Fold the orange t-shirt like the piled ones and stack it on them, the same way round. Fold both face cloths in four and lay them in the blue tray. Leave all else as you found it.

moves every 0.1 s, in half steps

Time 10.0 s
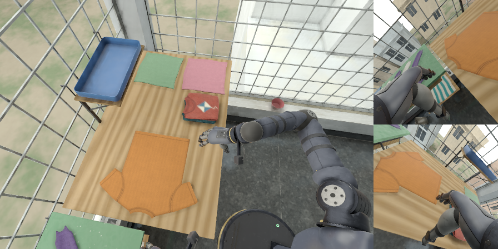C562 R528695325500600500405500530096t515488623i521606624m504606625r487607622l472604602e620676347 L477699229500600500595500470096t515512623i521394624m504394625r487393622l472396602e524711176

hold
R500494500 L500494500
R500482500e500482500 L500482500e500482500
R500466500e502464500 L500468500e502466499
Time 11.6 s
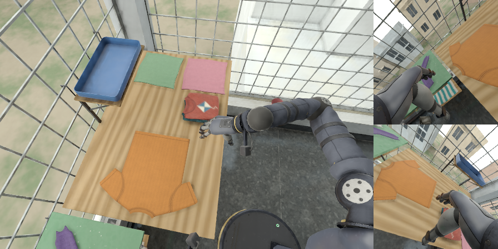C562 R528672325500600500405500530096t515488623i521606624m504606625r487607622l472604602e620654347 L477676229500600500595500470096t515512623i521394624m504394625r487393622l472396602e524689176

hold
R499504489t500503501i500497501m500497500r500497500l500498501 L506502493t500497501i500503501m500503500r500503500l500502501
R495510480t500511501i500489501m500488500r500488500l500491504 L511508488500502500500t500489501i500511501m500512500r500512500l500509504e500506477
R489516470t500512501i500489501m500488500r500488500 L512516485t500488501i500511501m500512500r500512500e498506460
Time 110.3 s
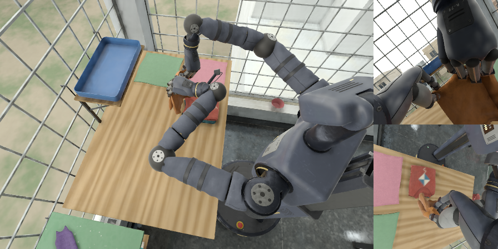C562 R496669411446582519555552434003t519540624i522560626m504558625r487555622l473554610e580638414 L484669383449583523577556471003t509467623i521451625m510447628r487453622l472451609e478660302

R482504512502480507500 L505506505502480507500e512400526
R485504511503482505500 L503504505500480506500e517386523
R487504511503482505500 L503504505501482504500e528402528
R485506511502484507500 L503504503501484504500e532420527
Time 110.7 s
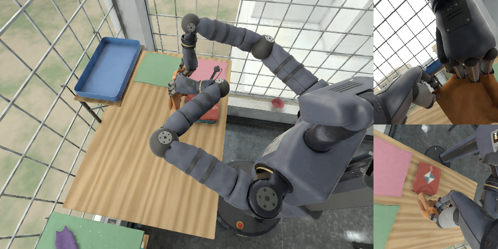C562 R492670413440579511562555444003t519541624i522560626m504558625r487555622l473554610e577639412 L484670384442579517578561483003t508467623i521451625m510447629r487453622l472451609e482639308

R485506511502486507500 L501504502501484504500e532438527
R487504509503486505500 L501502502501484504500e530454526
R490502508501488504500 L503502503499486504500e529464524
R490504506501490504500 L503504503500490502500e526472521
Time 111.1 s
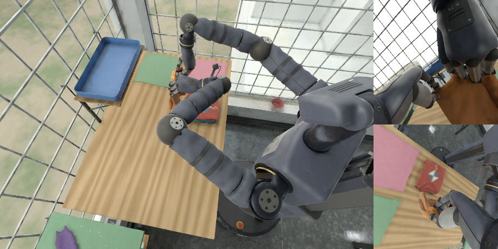C562 R489671415436577506565558451003t519541624i522560626m504558625r487555622l473554610e575639411 L484671385437577510577563492002t508466623i521451625m510447629r487453622l472451609e489628314

R490502506501490504500 L501502502500492502500e522478518
R493502504501492502500 L501502502500492502500e519484515
Le510494509
R500500502
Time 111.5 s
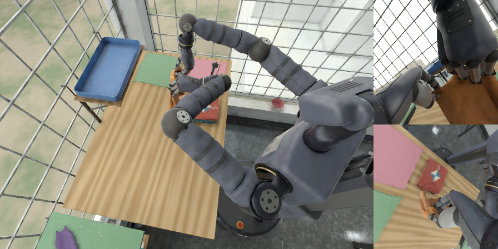C562 R488672415435576503566559454003t519541624i522560626m504558625r487555622l473554610e574639410 L484671385436577508576564496002t508466623i521451625m510447629r487453622l472451609e493625317

R500498502500500500500
hold
hold
hold
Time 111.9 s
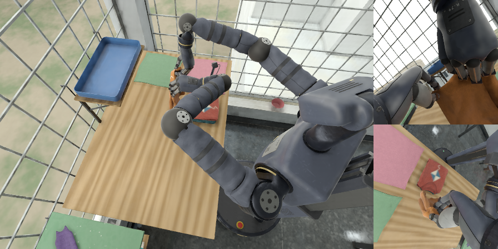C562 R488671415435576503567559454003t519541624i522560626m504558625r487555622l473554610e574639409 L484671385436577508576564496002t508466623i521451625m510447629r487453622l472451609e493625317

hold
hold
hold
hold
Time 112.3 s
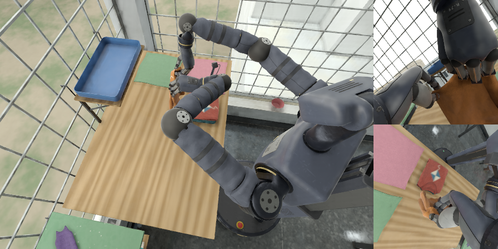C562 R488671415435576503567559454003t519541624i522560626m504558625r487555622l473554610e574639409 L484671385436577508576564496002t508466623i521451625m510447629r487453622l472451609e493625317

hold
hold
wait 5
R498504501 L498506501e502496500
R495510503 L495510503500502500500e504494501
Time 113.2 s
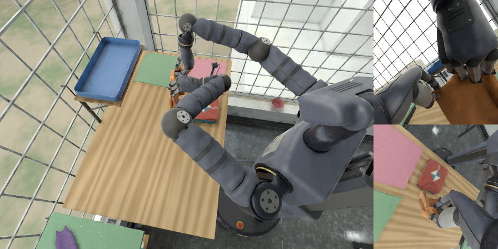C562 R487672415435576503567559454003t519541624i522560626m504558625r487555622l473554610e574639409 L484672385436577508577564496002t508466623i521451625m510447629r487453622l472451609e493624317

R495514505500502500500 L495512503e506492501
R495514505 L495514505500502500500e504494501
R495516505500502500500 L495516505e501500502
R497518505 L495518503500504500500
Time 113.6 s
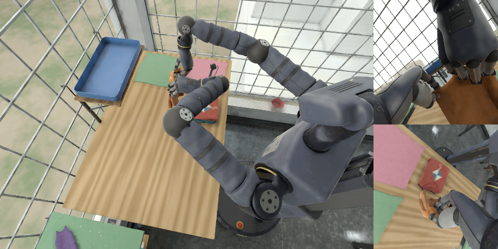C562 R486675416435576504566558453003t519541624i522560626m504558625r487555622l473554610e573641409 L482675386436576508576564495002t508466623i521451625m510447629r487453622l472451609e494623318

R497518505500502500500 L497520503
R499518506 L497520503
R501516504500502500500 L499518504498502500500
R503516503 L502516500
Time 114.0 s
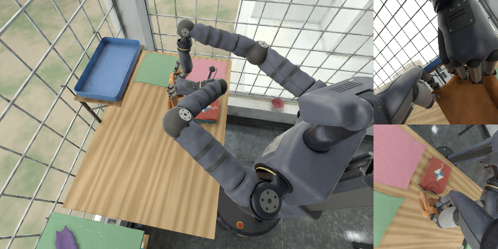C562 R486679417435576504566558452003t519541624i522560626m504558625r487555622l473554610e573643409 L481679387436576509576564494002t508466623i521451625m510447629r487453622l472451609e493626319

R513512499 L513514499
R523510498500502498500 L526514496499500498500
R536510497 L536512495499500496500
R543512494499500496500 L541512494500502494500e510502511
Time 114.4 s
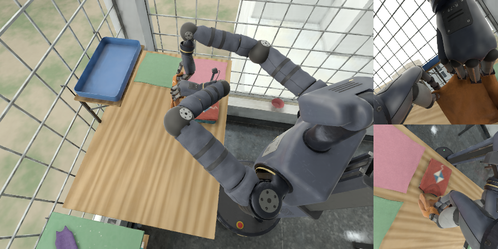C562 R490682417436577505566558452003t519541624i522560626m504558625r487555622l473554610e578646414 L486682387437577509577563494002t508466623i521451625m510447629r487453622l472451609e494628321

R541512494499500496500e534506527 L541512492e517492515
R536514495499500496500e531504524 L537514491499500496500e523486516
R536516495499500496500 L535518492499500496500e520492518
R536518495499500496500 L534520494499500496500e518496517
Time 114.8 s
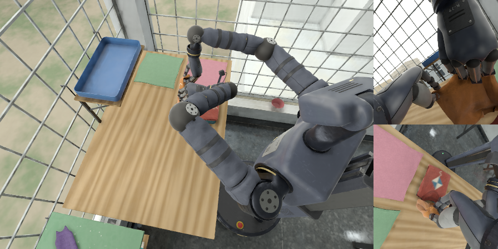C562 R499685415439579504568556452003t519541624i522560626m504558625r487555622l473554610e585647420 L494685385440579509579561493002t508466623i521451625m510447629r487453622l472451609e498626324

R534518496499500496500 L532520496499500496500e516500517
R532518496499500496500 L530518495499500496500
R528518495 L529518493
R524516496499500498500 L526516494499500498500
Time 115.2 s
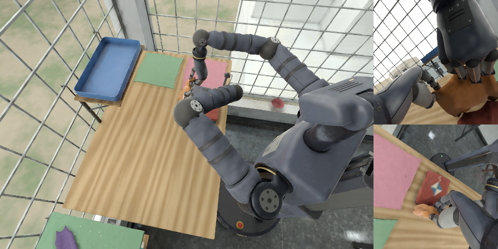C562 R505689414440580504569554452003t519541624i522560626m504558625r487555622l473554610e591650423 L501689385442581509581559493002t508466623i521451625m510447629r487453622l472451609e501627328

R521514497499500498500 L522514495e510506511
R517510498 L517512496499500498500e510500509
R511506499500500498500
hold
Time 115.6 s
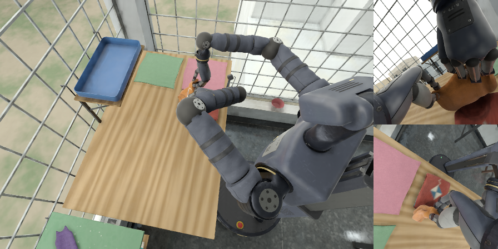C562 R509692414442581504570553452003t519541624i522560626m504558625r487555622l473554610e594652425 L505692384443582508581558493002t508466623i521451625m510447629r487453622l472451609e503628330

hold
hold
hold
hold
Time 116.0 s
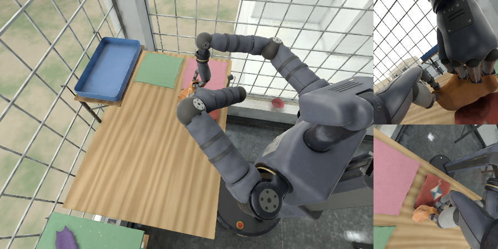C562 R509692414442581504570552452003t519541624i522560626m504558625r487555622l473554610e594652425 L505692384443582508582557493002t508466623i521451625m510447629r487453622l472451609e503628330

R506502500 L506504500
R511508499499500498500 L511508499500500498500
R517512498 L515512498499500496500e507502506
R519514499499500496500 L519514497499500496500e507502506
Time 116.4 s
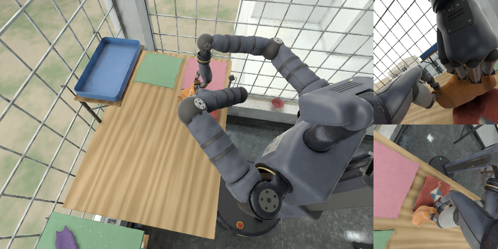C562 R512694413443582503571551452003t519541624i522560626m504558625r487555622l473554610e595653426 L507694384445583508583556493002t508466623i521451625m510447629r487453622l472451609e504629331

R521516497 L522516495499500496500e508506508
R524518496500500494500 L524520496499502496500e510508511
R526520496500502494500 L526522496500502494500e510510511
R528520497500500494500 L528522495498500493500e508512510
